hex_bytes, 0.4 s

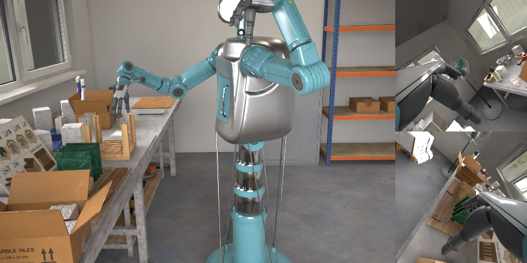R -367 405 1771, 0 100 0, -25 0 -97, 96, tips 15 -12 123, 21 106 124, 4 106 125. L 121 35 1101, -33 86 -40, 43 51 74, 96, tips 15 12 123, 21 -106 124, 4 -106 125. Base. Camera 666, -1 27 96, 100 3 0

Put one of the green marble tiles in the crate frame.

800800800800800800000800800800800800800800800800800800800800800800000800800800800800800800800800ACF92E8AC
